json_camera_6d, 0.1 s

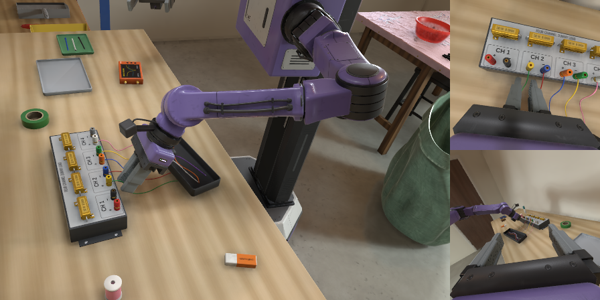R -216 -409 1075, -6 69 -73, -100 -5 3, 94. L -206 68 803, -61 73 32, -43 -63 65, 18. Camera 630, 16 -76 -63
{"right": {"position": [-0.216, -0.409, 1.075], "rotation": [0.013, -0.726, -0.688, -0.998, -0.048, 0.031], "gripper": 0.094}, "left": {"position": [-0.206, 0.068, 0.803], "rotation": [-0.672, -0.258, -0.695, -0.425, -0.634, 0.646], "gripper": 0.018}}

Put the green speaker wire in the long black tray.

{"right": {"position": [-0.216, -0.409, 1.075], "rotation": [0.013, -0.726, -0.688, -0.998, -0.048, 0.031], "gripper": 0.094}, "left": {"position": [-0.207, 0.069, 0.804], "rotation": [-0.670, -0.261, -0.695, -0.424, -0.633, 0.647], "gripper": 0.018}}
